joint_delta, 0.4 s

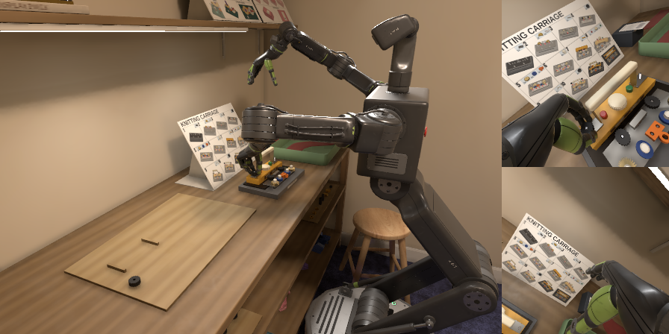R joints 114 35 -77 82 -101 93 -135, 563 -179 384, 0 0 -100, 100 0 0, 96, tips 15 -12 123, 21 106 124, 4 106 125, -13 107 122, -28 104 102. L joints 100 37 -114 110 60 -42 73, 492 50 78, -8 -20 -98, -94 35 0, 16, tips 21 -31 124, 24 -61 125, 5 -63 124, -10 -43 56, -22 -42 51. Torso joints 367. Base. Camera -41 1133 574, 42 -83 -37, -89 -45 -1

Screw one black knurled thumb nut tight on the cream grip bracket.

Rt500500500 L502502499499507502493510t499506500i500493500m500493500r499501500l501501501 B500500500
